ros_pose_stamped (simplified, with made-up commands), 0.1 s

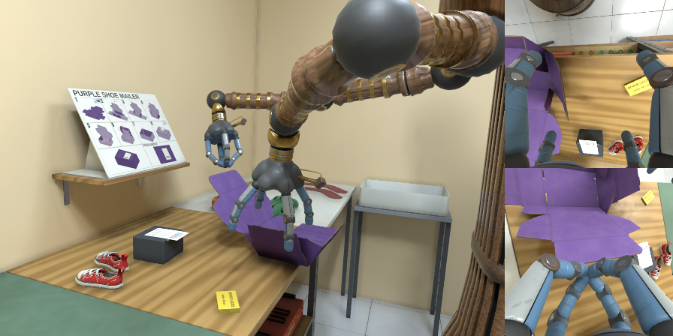R 833 -82 256, -34 36 -87, 79 61 -6, 4, tips 0 -14 171, 10 -1 169, 0 10 169, -9 -1 169. L 513 281 177, 14 -16 -98, -65 73 -21, 195, tips 0 110 179, 109 0 179, 0 -109 179, -109 0 179. Base. Camera 206 1184 471, 37 -91 -16, -92 -38 3
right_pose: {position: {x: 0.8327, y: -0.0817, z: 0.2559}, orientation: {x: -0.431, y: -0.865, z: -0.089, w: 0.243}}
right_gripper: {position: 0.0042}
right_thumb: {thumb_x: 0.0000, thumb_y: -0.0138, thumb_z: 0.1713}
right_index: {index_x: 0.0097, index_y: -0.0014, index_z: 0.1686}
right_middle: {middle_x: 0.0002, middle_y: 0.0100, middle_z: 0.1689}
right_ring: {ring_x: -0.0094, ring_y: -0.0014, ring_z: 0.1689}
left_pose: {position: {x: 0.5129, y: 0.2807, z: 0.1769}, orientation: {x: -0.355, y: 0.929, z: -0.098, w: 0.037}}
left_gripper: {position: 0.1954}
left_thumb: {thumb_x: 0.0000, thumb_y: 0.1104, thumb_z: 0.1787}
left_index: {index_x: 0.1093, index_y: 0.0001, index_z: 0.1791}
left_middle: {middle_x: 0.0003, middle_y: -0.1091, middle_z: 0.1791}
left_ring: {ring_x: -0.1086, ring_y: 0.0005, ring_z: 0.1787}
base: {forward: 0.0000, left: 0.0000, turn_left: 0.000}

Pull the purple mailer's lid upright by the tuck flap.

right_pose: {position: {x: 0.8326, y: -0.0818, z: 0.2559}, orientation: {x: -0.431, y: -0.865, z: -0.089, w: 0.243}}
right_gripper: {position: 0.0352}
right_thumb: {thumb_x: 0.0000, thumb_y: -0.0298, thumb_z: 0.1783}
right_index: {index_x: 0.0307, index_y: -0.0014, index_z: 0.1785}
right_middle: {middle_x: 0.0011, middle_y: 0.0309, middle_z: 0.1789}
right_ring: {ring_x: -0.0309, ring_y: -0.0014, ring_z: 0.1788}
left_pose: {position: {x: 0.5128, y: 0.2805, z: 0.1769}, orientation: {x: -0.355, y: 0.929, z: -0.097, w: 0.037}}
left_thumb: {thumb_x: 0.0000, thumb_y: 0.1101, thumb_z: 0.1785}
left_index: {index_x: 0.1096, index_y: 0.0001, index_z: 0.1791}
left_middle: {middle_x: 0.0003, middle_y: -0.1094, middle_z: 0.1791}
left_ring: {ring_x: -0.1095, ring_y: 0.0005, ring_z: 0.1785}
